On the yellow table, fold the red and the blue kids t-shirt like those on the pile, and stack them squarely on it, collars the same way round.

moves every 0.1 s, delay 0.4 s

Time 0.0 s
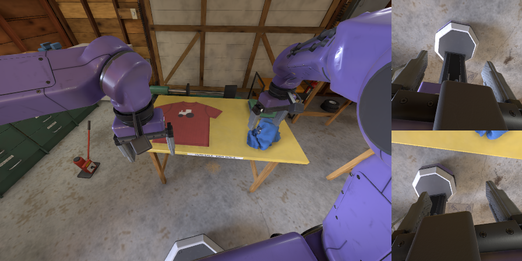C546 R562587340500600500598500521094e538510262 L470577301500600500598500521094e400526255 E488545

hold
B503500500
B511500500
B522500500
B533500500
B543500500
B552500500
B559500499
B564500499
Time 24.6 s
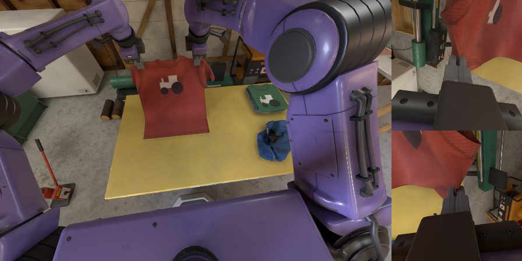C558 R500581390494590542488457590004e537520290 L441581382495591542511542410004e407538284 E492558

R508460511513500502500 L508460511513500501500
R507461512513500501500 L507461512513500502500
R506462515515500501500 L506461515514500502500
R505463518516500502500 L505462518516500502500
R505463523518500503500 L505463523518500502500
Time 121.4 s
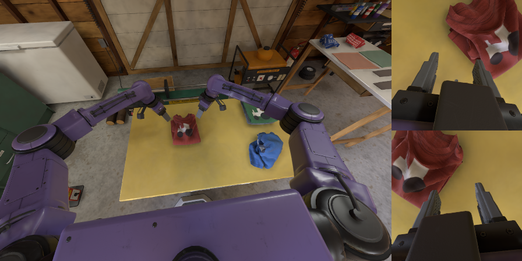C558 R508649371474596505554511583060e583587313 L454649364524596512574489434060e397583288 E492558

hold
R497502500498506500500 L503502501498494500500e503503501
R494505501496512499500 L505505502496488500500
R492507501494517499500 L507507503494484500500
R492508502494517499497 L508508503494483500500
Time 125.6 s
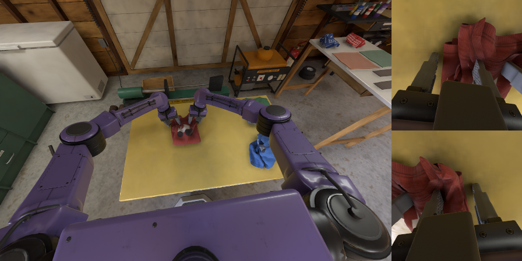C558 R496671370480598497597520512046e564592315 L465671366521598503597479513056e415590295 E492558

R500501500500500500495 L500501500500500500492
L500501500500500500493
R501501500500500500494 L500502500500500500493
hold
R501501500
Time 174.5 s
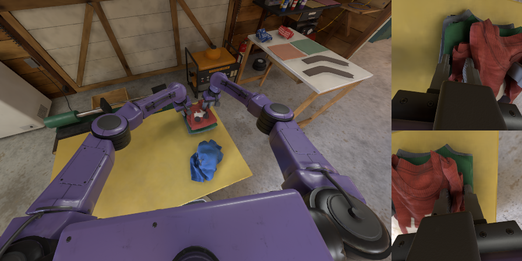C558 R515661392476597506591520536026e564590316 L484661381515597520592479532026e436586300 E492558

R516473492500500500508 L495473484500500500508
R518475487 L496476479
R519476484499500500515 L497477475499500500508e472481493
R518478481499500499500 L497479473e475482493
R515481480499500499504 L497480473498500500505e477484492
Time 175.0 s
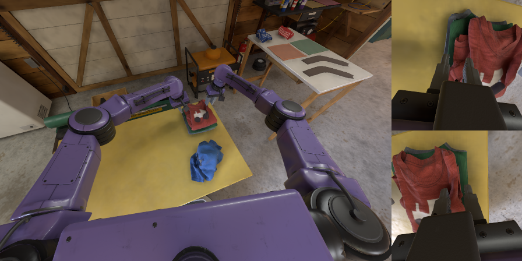C558 R520650392476597506591520536026e571587316 L481650378515597520592479532028e427578300 E492558

R513483480499500498500 L495483473498500501500e482484494
R512485479499500497504 L495485473497500502504e484484493
R512486478499500496500 L496486472496499503500e487484493
R512487477499500496505 L496486471496499503505e488485493
R512487476499500496500 L496487470497500503500e488486493
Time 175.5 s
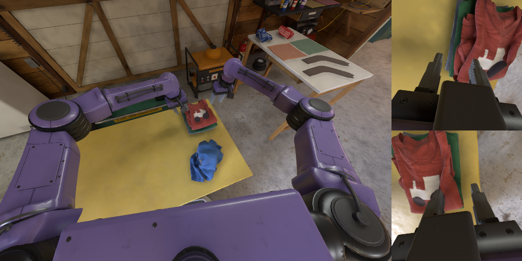C558 R527639384477597506591519536047e586582312 L480640367515597520592479532047e415569297 E492558

R512488475499500496504 L495489468497500503504e487486492
R512489474499500496500 L495490467496500503500e487486491
R512492473499500496500 L495492466496500503500e489488492
R509495478499500497500 L497494474
R505497488 L499497485498500501500
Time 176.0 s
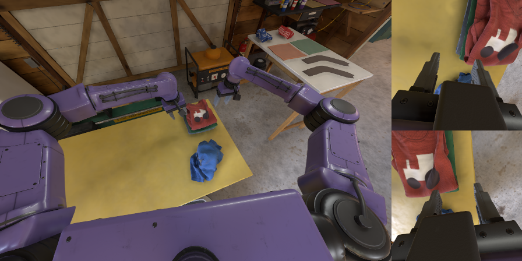C558 R533633374483598505592514536060e596578308 L478633354511598516593484533060e408562294 E492558

hold
R500500500
hold
hold
hold
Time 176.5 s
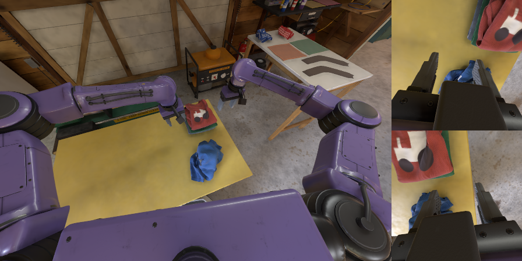C558 R537630365487599505593510536060e603575303 L476631342508599512593489534060e404557291 E492558

hold
L500499499
hold
L500499499
hold
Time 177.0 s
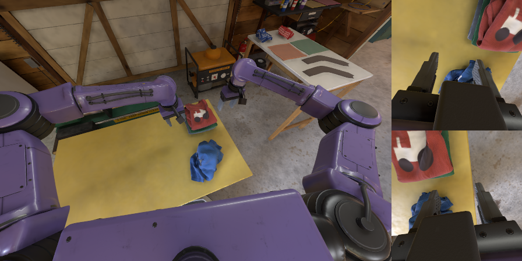C558 R537630365488599504593510536060e603575303 L476631342508599512593489534060e404557291 E492558

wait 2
R479506509500501498497 L488497489500500502500
R460512518501501496500e461504525 L477494478499499504500
R447517523501500495497e447507530 L468492470498499504500
R449518523502500494494e445509526 L465492469498499504500
R456518521502500495500 L467492470498500504500
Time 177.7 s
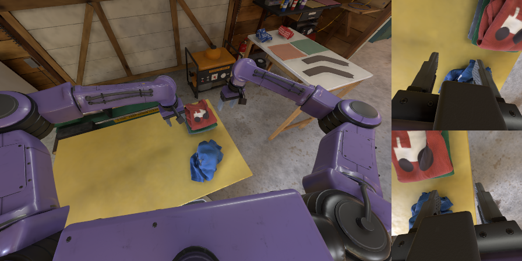C558 R537630365487599504593510536060e603575303 L476630342508599512593489534060e404557291 E492558

R465519518502501495500 L469493470498500505500e476494477
R473519516 L470493472498500504500e476497476
R479520514501500498500 L469493473498500504500e475499474
R483520512 L468493474
R486521510501500499500 L469494475
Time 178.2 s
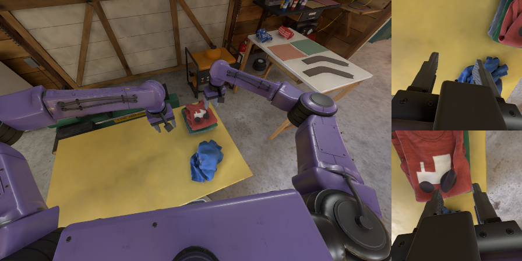C558 R518637374495600505594503535051e583578314 L464628330502599510593495535060e394552282 E492558

R491521508 L471494475
R495521505 L472495476
R499521502 L474494477
R499520500 L475494478
R500519500 L477494478e481513468
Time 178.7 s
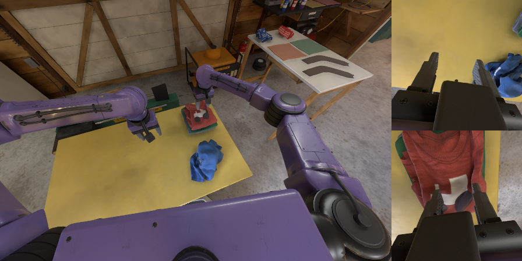C558 R508646380498600505594500535051e567581317 L450624318498600509594499535060e382551270 E492558

R500518500501500500497 L479495480
R500513500 L485497486
hold
hold
hold
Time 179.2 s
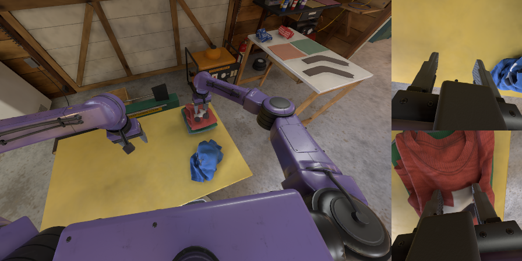C558 R506655381498600506594499534051e562585317 L438621308498600508594499535060e372554255 E492558

hold
R500500500500500500503
hold
hold
R500501500500500500497
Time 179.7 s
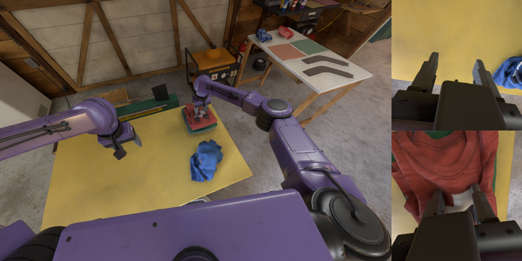C558 R506659381498600507594499534048e562587317 L434621305497600508594500535060e369557249 E492558

hold
R500501500
hold
hold
L499500501
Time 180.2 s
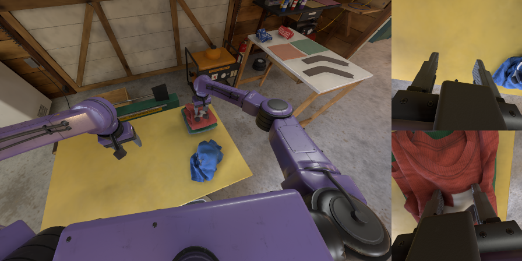C558 R506659381498600507594499534048e562587317 L434621305497600508594500535060e369557250 E492558

R500501500500500500503
hold
hold
R500500500500500500497
hold
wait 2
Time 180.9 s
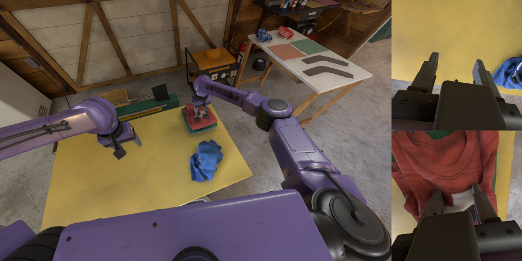C558 R506659381498600507594499534051e562587317 L434621305497600508594500535060e369557249 E492558

hold
R500501500500500500511
R499501500500500500521
R498501499e498505500
R497501499500500500509
R497501499
R498501499500500500509
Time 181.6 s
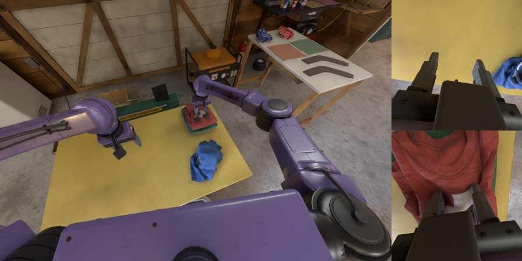C558 R506659381498600507594499534057e562586317 L434621305497600508594500535060e369557249 E492558

R498502499
R499502500500500500508
R499502500
R500502500
R500504500
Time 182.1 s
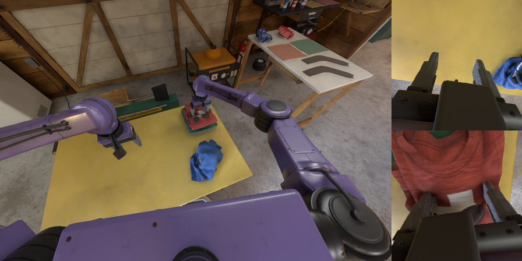C558 R505659381499600507594499534087e561588316 L434621305497600508594500535060e369557249 E492558

R500502500
R499489499
R499474497 L500500500
R500467493499500500500
R503470487498500499500
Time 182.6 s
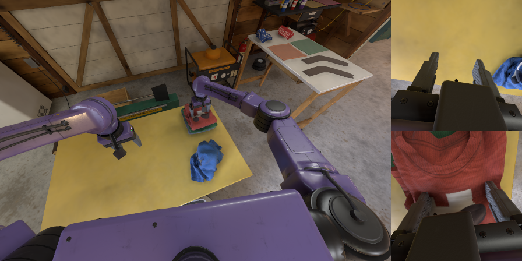C558 R505660381498600506594499534094e561588317 L434621305497600508594500535060e369557250 E492558

R506480475496500499500e521492499
R509488465495500498500
R512497459495500498500
R513503459
R511510465e527502493
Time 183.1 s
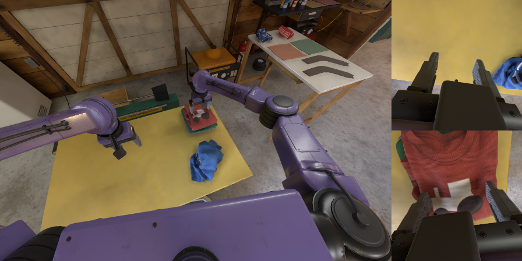C558 R505650379499600506594499534094e565582317 L434621305497600508594500535060e370557249 E492558

R508514474e519508494
R505518485
R502519494499500500500
R500520498
R500519500
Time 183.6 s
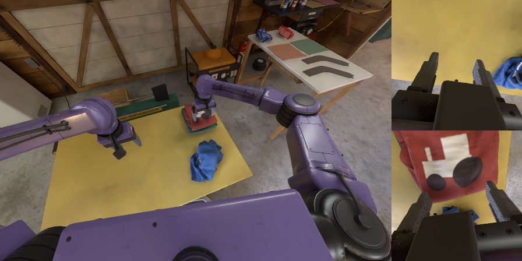C558 R510648362501600501594499535094e578580315 L434621305497600508594500535060e369557249 E492558

R500517500
R500515500
hold
R501502500
R501487500e503496500
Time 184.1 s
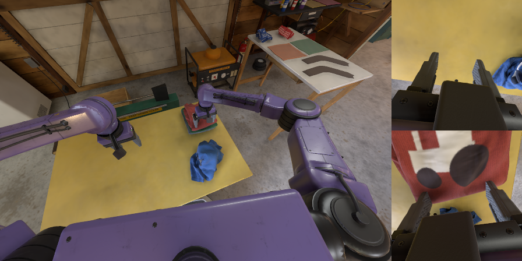C558 R511657358501600500594499535094e580584314 L434621305497600508594500535060e369557249 E492558

R501473499e504489501
R501461498e507484500
R501457495
R503459489
R506461482
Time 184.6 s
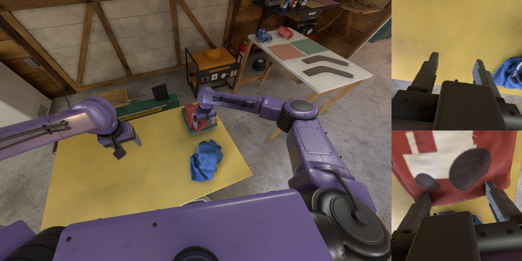C558 R511659358501600500594500535094e579585314 L434621305497600508594500535060e369557250 E492558

R509463473e522481493
R512464465
R514464457
R515466455
R511477467e518486489
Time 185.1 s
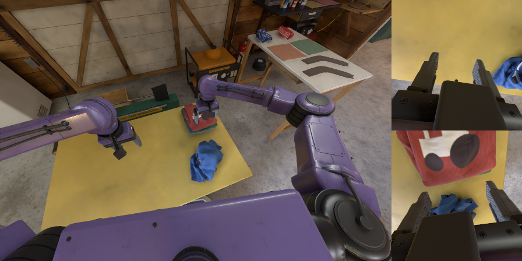C558 R512640354501600500594499535094e586575313 L434621305497600508594500535060e370557249 E492558

R505490483e508496495
hold
R500501500
hold
hold
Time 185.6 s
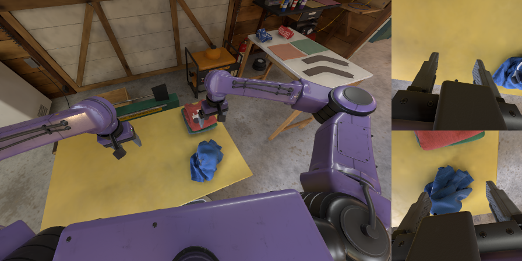C558 R517626338500600501594499535094e596567308 L434621305497600508594500535060e369557250 E492558

hold
R503501501500493500496 L507501498
R506502503500486501492 L514503498499501499497
R508503503500481502500 L519505497
R509502503500480502497 L521505496498501499500
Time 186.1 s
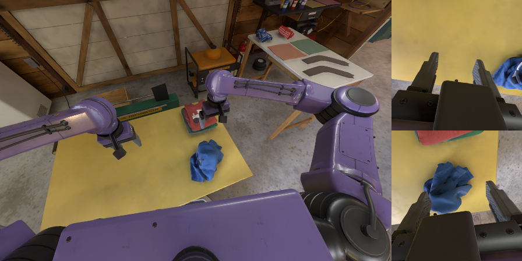C558 R518625337501600500594499535094e596567307 L434621305497600508594500535060e369557249 E492558

R508502503500480502500e509510495 L520505495
R507503503500480501496e507510496 L520505495498502499500
R507504503500480501500e507510496 L519505496
R507504503501480501496e507509496 L519506496498502499497
R507503502500480502500 L518506496
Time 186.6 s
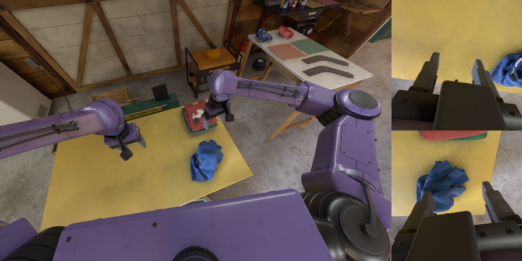C558 R520626337499600500585501553083e599569306 L440622304498600507594500534057e372555254 E492558

R507504502500480502496 L518506495499502499500
R506503502500480502500 L518506495499502499500
R505504502501480502496 L518506495498502499500
R505504502501480501500 L518507495e510500516
R505505501500480501496 L517507495499501499497
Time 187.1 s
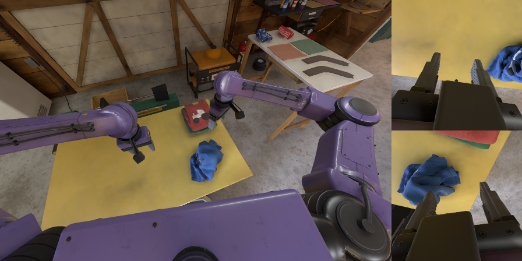C558 R524628339497600500564502577075e602574304 L449625302499600504595500532054e376552262 E492558

R504504501500480501500e503510497 L517507495499502499500
R503504501500480502497e503510497 L517507495
R502504501500480502500 L517507494498502500500
R502505501500481502500 L517508494
R502505500500481502500 L516507494499502499500
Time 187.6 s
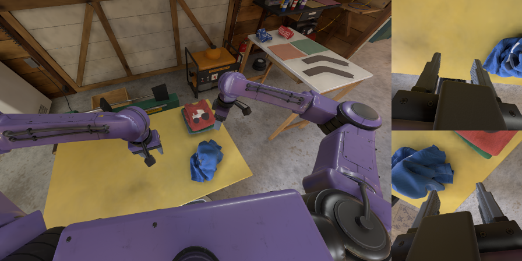C558 R526630340494600499536503593063e604576302 L457628299500600502595500530051e381551269 E492558

R502505500501480502497 L516508495500502499497
R502505500501480502500 L516508494
R501505500501480501500 L515508494500501499500
R502506500501480501500e500508498 L515508494501502498500e509507510
R501506500501480502500e501509498 L515509495
